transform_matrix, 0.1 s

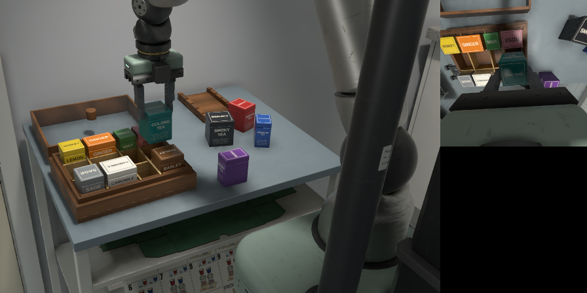R 471 201 156, 0 0 -100, 4 -100 0, 53. Base. Camera -416 553 620, 75 -44 -50, -48 -88 4
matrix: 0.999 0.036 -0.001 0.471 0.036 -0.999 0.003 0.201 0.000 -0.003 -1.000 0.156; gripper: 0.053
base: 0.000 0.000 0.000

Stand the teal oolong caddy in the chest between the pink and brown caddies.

matrix: 0.999 0.037 0.008 0.470 0.037 -0.999 0.000 0.200 0.008 0.000 -1.000 0.143; gripper: 0.042
